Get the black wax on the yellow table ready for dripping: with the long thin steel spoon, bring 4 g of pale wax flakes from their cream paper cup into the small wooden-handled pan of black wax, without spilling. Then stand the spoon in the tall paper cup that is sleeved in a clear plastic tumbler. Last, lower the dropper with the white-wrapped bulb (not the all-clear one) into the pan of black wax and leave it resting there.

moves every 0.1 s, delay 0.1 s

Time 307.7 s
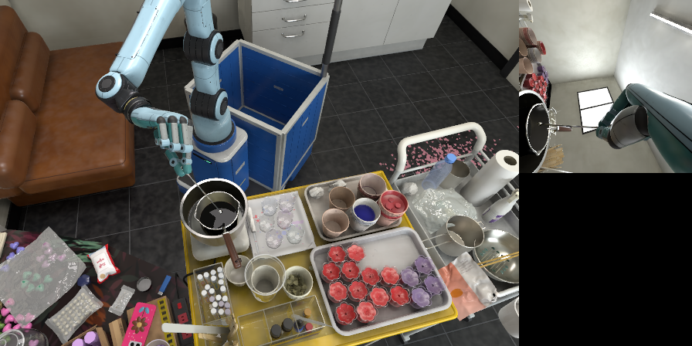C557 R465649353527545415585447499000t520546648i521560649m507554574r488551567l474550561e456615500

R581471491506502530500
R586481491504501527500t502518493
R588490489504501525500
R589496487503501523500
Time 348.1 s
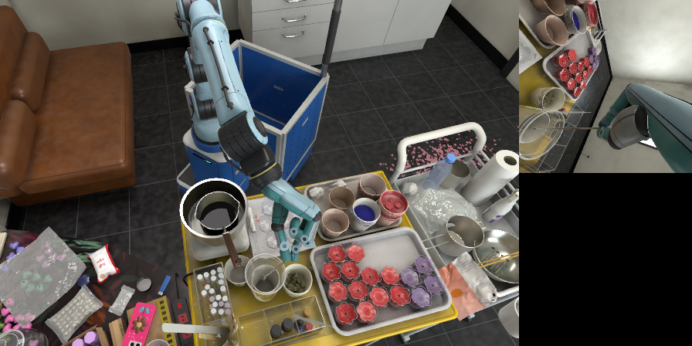C557 R521668309491564423599510497000t518546647i520560649m507554574r488551567l474550561e465621456

R500539501499500504500
R502533501500500505500
R503527500500500505500
R503522500500500505500
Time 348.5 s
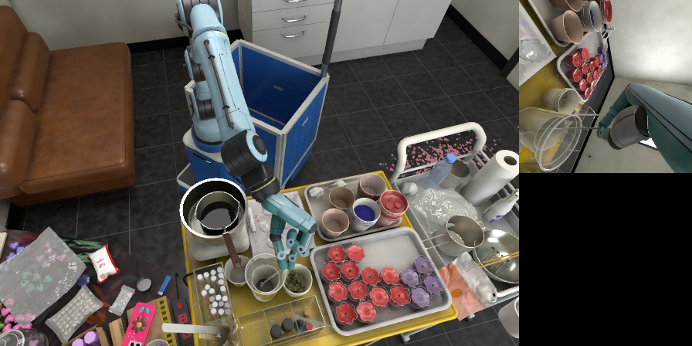C557 R521681309489563423599513496000t518546647i520560649m507554574r488551567l474550561e466622455

R503518500500500504500
R503512500500500503500
hold
hold
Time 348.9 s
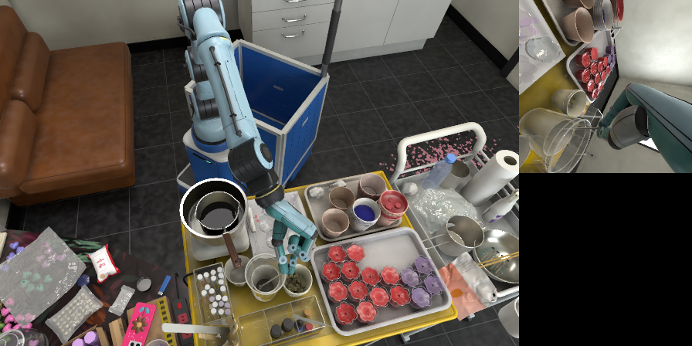C557 R521688309486562423598518496000t518546647i520560649m507554574r488551567l474550561e467622454

hold
hold
Rt504514495i501491497
Rt501505498i500497499
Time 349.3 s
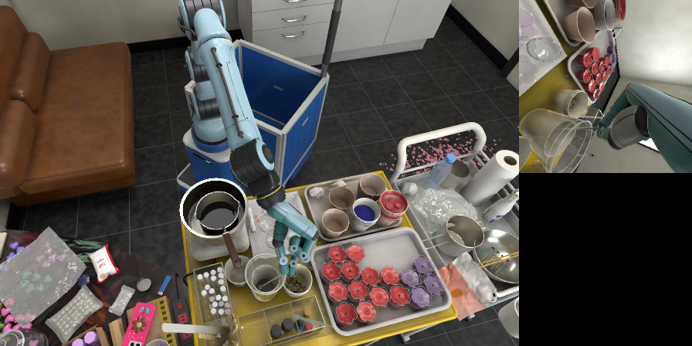C557 R522688309486562423598518496000t518546647i520560649m507554574r488551567l474550561e467622453

Rt500499500i500501500
hold
Ri500502501
Rt501501500
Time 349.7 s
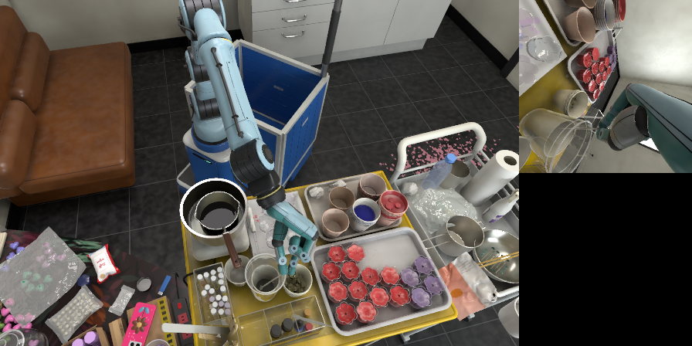C557 R522688309486562423598518496000t517543648i520560649m507554574r488551567l474550561e467622453

Rt501499499i499505501
Rt501494499i499511501m500499504r500499502l501498502
Rt501489500i497520501m500498508r500499505l501497504
Rt500489500i498517499m500498509r500496506l501498507
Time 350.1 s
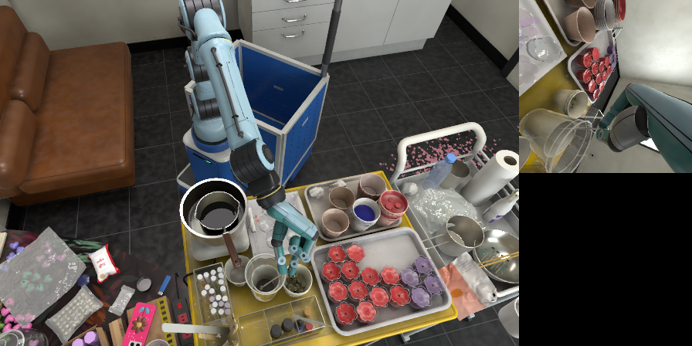C557 R522688309486562423598518496000t518542647i520562650m507554575r488551567l474549561e467622453

Rt500495501i499507498m500499508r500498507
Rt500500501i500500499m500500506r500500504l501499503
Rt500503500i500498500m500500503r500501504l500500502
Rt500503500m500500502r500500503l500500502
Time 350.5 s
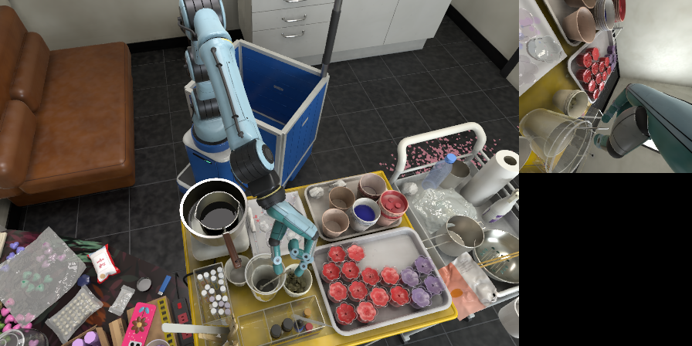C557 R522688309486562423598518496014t518532648i518577649m508551586r488548575l475547568e467622453

Rt500503500l500500502
hold
Rr500500501
hold
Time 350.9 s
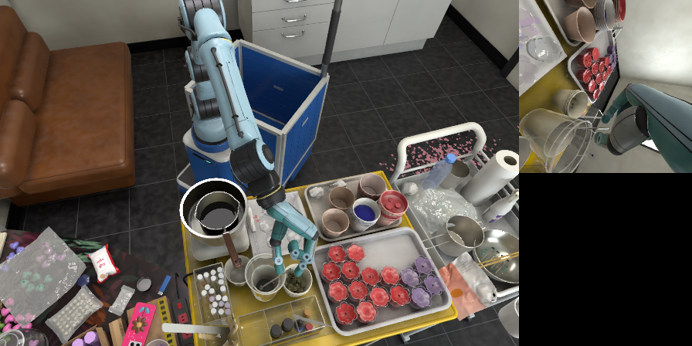C557 R522688309486562423598518496009t518536648i518575649m508551588r488548578l474546570e467622453

hold
hold
hold
R499500500
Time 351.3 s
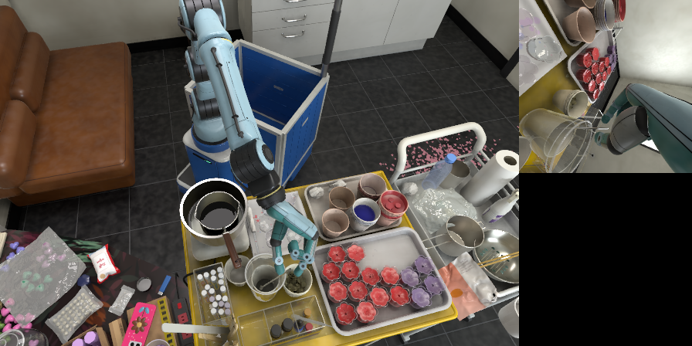C557 R522688309486562423598518496009t518536648i518575649m508551588r488548579l475546570e467622453

hold
hold
hold
R501495507
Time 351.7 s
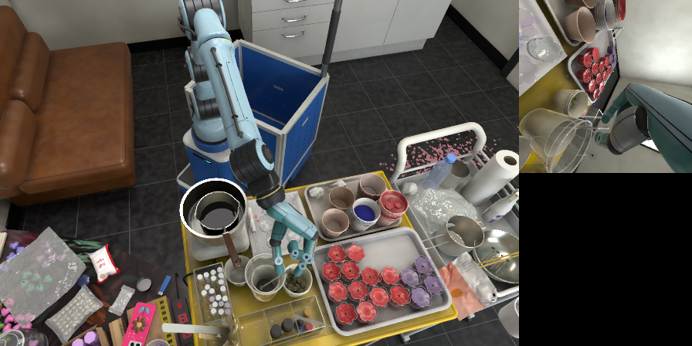C557 R521688309486562423598518496009t518536648i518575649m508551588r488548579l475546570e467622453

R503489515
R504479525
R504474533
R499475543502502499500
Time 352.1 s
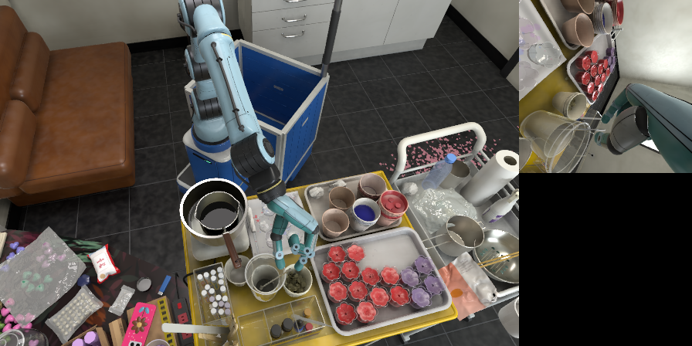C557 R522686313486562423598518496009t518536648i518575649m508551588r488548579l475546570e467621457

R492482551504503497500
R485492559506504496500
R480499562506505495500
R477504564507506494500
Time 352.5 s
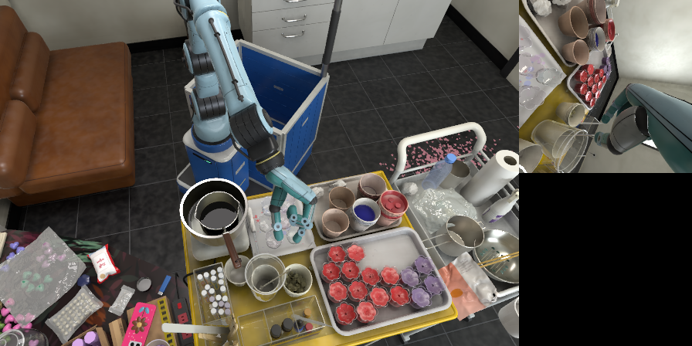C557 R520679329485564425599516494009t518536648i518575649m508551588r488548579l475546570e462617471

R476506565507506494500
R475507565508506494500
R475507565508506494500
R475509562508506494500
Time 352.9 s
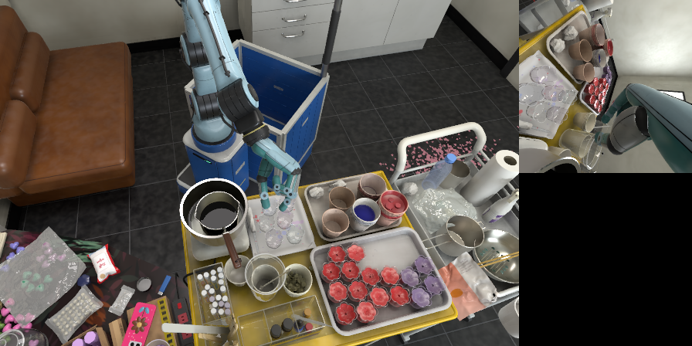C557 R513681350485570430599510489009t518536648i518575649m508551588r488548579l475546570e455615491

R476512558508505494500
R477521548506504495500
R479531536505503497500
R481542522
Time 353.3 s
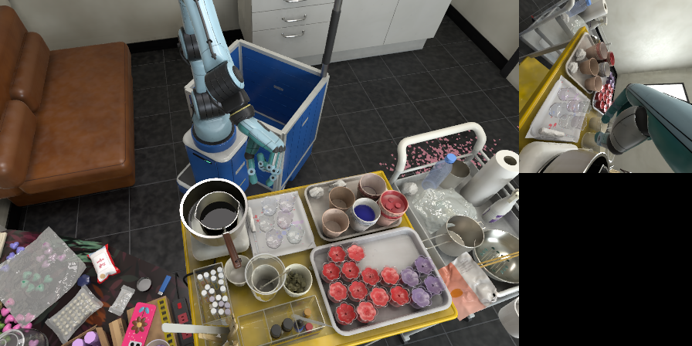C557 R505685369487576437599504484009t518536648i518575649m508551588r488548579l475546570e450616508

R482550512
R485550504e505498492
R488547500e506497486
R492540495
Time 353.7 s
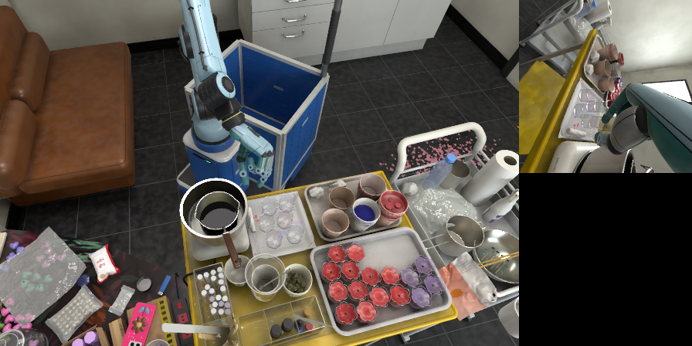C557 R499699375487578439598503483009t518536648i518575649m508551588r488548579l475546570e450617511

R495534493
R497522494
hold
hold
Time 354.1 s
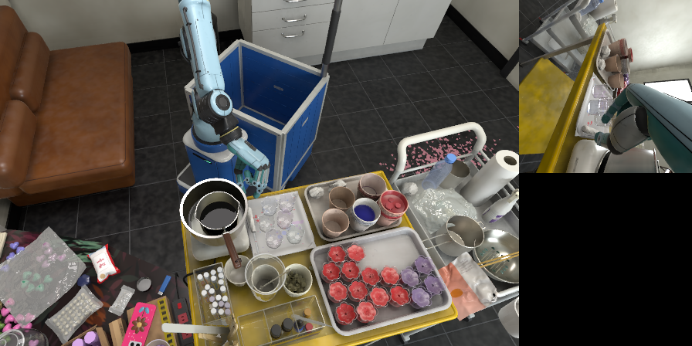C557 R497711373486578439598504483009t518536648i518575649m508551588r488548579l475546570e451616505

hold
hold
R501507498500500501500t500502500i500498500
R501513495500499502500t500504499i500497499
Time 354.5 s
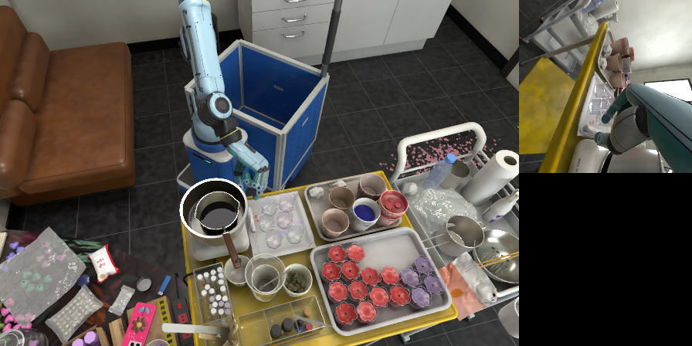C557 R497712373486578439598504483009t518536648i518575649m508551588r488548579l475546570e452616505

R502518493499499503500t500508498i501492498m500500498r500500498l500500498
R501518492t499500500i500499500m500501500r499500500l500500501
R501517492499499502500t500498501
R501516492500499502500r500500501
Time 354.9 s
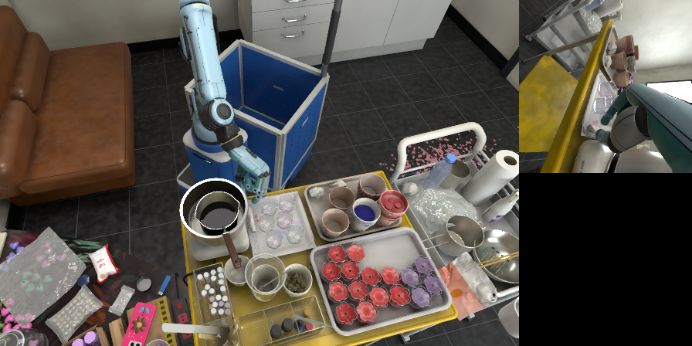C557 R498717371485577439598506483001t518542647i519570648m508552587r488548578l474546570e453616501

R501514492t499496501
R501513492i500501500
R501510493499499501500t499495501
R500509494t499494501
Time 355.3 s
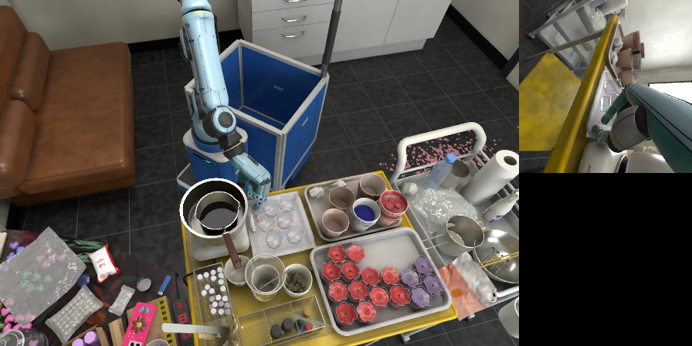C557 R498721368484577438598508484003t519542648i519573649m508552588r488548579l474546571e454616496

R501507496500497500500
R501505498500496499500t499493501
R500504499
Rt499493500
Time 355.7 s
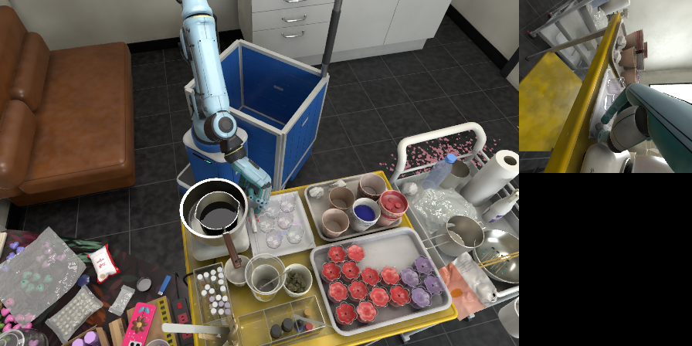C557 R499724367484577438599508486005t518540648i519573649m508552588r488548579l474546571e454617493

hold
Rt499493501
hold
Rt500498501i500498500l501500499
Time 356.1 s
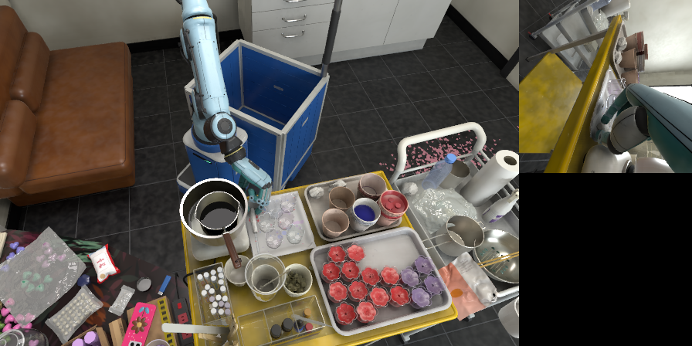C557 R499724367485577437599508487005t518540647i519573649m508552588r488548579l474546571e455617493

R498500499t501505499i501494498m500499498r500500497l501500497
Rt501507498i501492498m500500496r500500496
R499500499t500504499i500495499m500500496l501500497
Rm500500496r500500497l501501497
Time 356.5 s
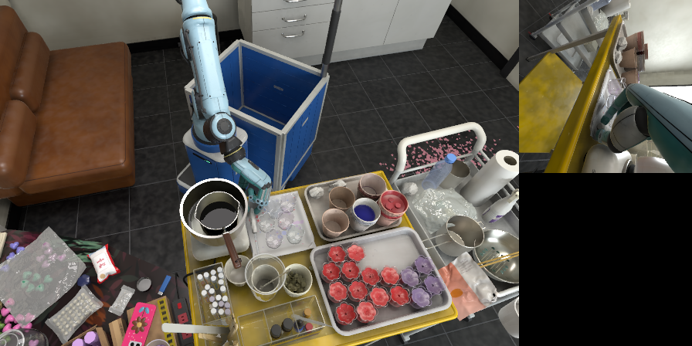C557 R499724367486577437599508487001t518542647i519571648m508552586r488548576l475547569e455617493

Rt501504499i501494498m500500496r500500497l501501497
Rt501505499i501493498m500500496r500500497l500500497
Rm500500496r500501497l500500497
Rm500500496r500501497
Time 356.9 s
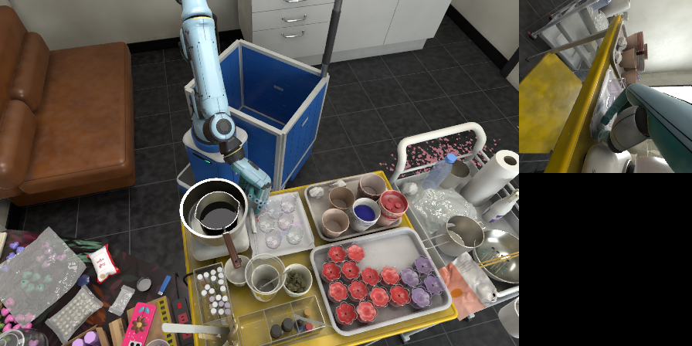C557 R499724367486577437599508487001t518542647i519570649m508552581r488548572l475547565e455617492

Rr500501497l500501497
Rt500506498m500501497r500501497
hold
Rm500501498r499501498l500501499
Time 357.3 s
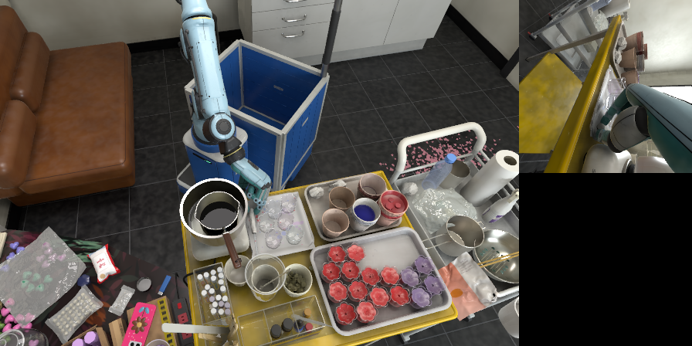C557 R499724367486577437599508487001t518542647i519570649m508553577r489549569l475548562e455617492

hold
R500499500501500500500
R500497502503500500500r500502499l500501500
R499495504504500500500
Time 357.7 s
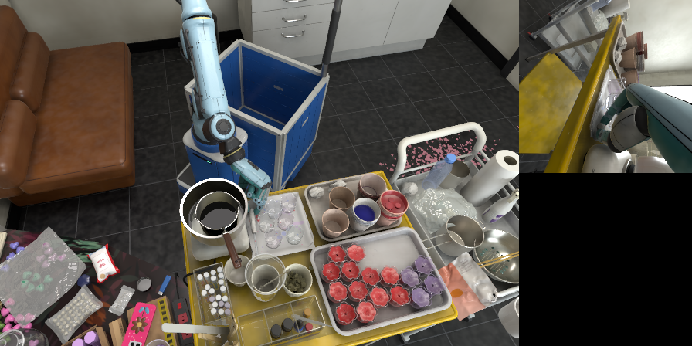C557 R499724367486577438599508487002t518543647i519570649m508554575r488550567l474549561e455617492

R498494506504500501500
R498494509504500501500
R498495510
R498496512503500501500
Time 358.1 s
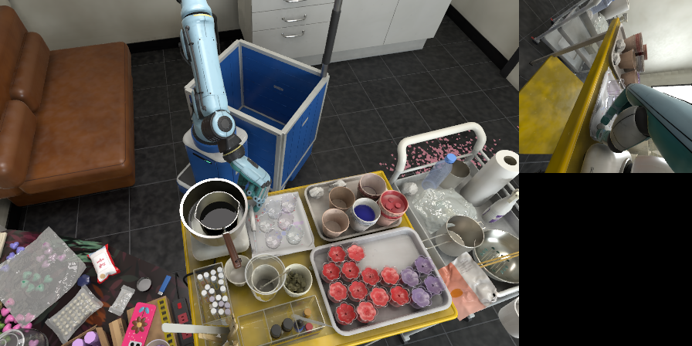C557 R498723369485579441599509488002t518542647i519570649m508554575r488551566l474550561e454616494

R498497513
R498498511t501504499i501496499
R499498508501500500500t501501500i500498500m500499501r500500501l501499501
Ri500499500m500499503r500499503l501499502
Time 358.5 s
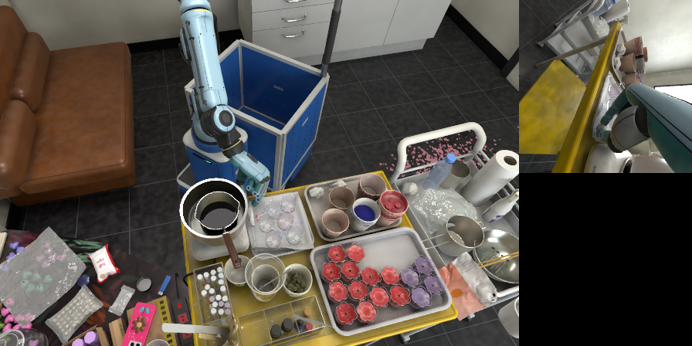C557 R498722373485581443599510488001t517543647i519569649m508554575r488551566l474550561e453616497

Rm500499504r500499504l501499503
Ri500497499m499500504r500499503l501499503
Rr500499502
Rm500500502
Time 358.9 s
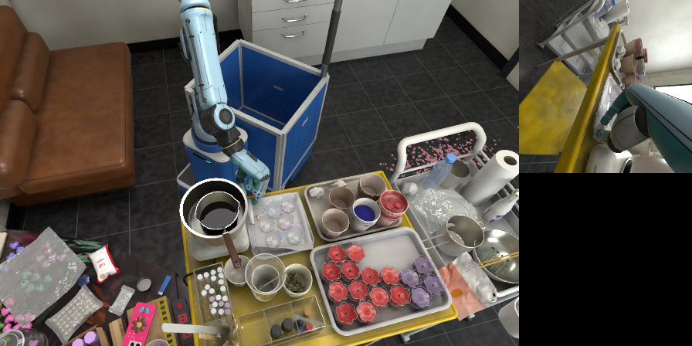C557 R498722374485581443599510488001t518542647i519569649m508553579r488550570l474548564e453616498

R500499501l500500501
R500498503501500500500t500503500r500500501
R500498504i500498500
R499497505502500500500
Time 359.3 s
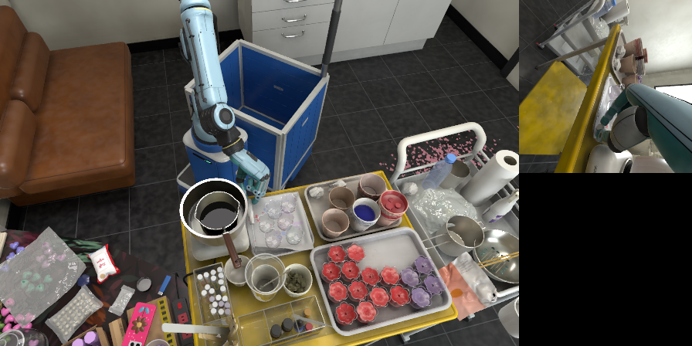C557 R498721374485581443599510488001t518542647i519569649m508552580r488549571l474548565e453616498

R499497505
R499497505t501504499i501496499
R500497505501500501500
R500497505502500501500
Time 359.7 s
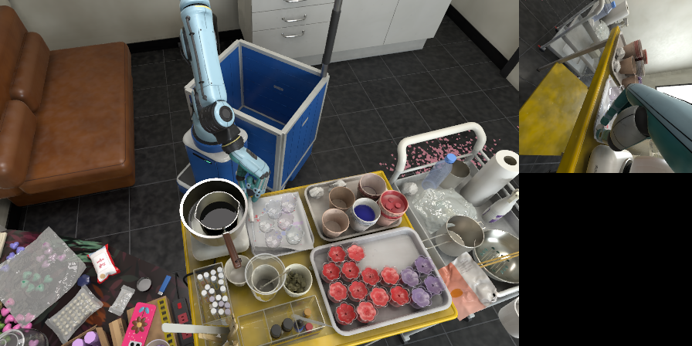C557 R497721376485582445599510488000t517543648i519570649m508552580r488549572l474548565e453616500

hold
R500499502
hold
hold
